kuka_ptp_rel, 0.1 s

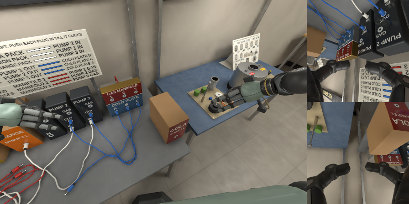R joints 112 99 -102 123 -59 9 -7, 491 -394 330, 54 39 -75, -58 82 1, 25, tips 0 -23 129, 23 101 131, 0 20 130, -23 98 133. L joints 78 100 -73 124 -51 11 -5, 492 384 334, 55 -38 -74, 58 82 0, 25, tips 0 22 129, 23 -101 130, 0 -21 130, -23 -101 131. Torso joints 815. Base. Camera 131 -17 740, 66 -8 -74, -13 -99 0

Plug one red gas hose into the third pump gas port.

R: PTP_REL {A1 0.01, A2 0.16, A3 0.02, A4 -0.01, A5 -0.02, A6 0.08, A7 -0.13}
R: GRIP(25.2)
L: PTP_REL {A1 0.05, A2 0.06, A3 0.06, A4 0.20, A5 -0.05, A6 -0.07, A7 0.12}
L: GRIP(25.0)
SET_base({forward -3.0, left 14.6, turn_left 0.55})
